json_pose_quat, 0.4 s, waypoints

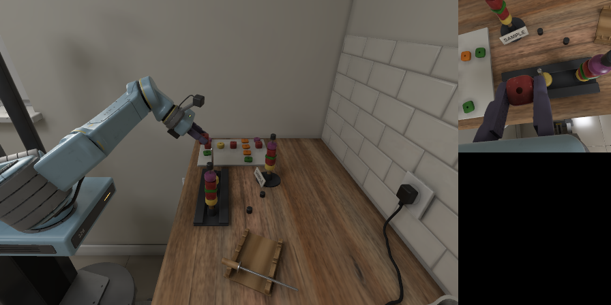R 594 30 204, 74 1 -67, 1 -100 -1, 28. Camera 669 -560 503, 0 87 -50, 100 0 1
{"arm": {"position": [0.594, 0.030, 0.204], "rotation": [0.005, -0.913, -0.005, -0.407], "gripper": 0.028}}

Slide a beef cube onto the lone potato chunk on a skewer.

{"arm": {"position": [0.586, 0.011, 0.205], "rotation": [0.003, -0.914, -0.003, -0.406], "gripper": 0.023}}
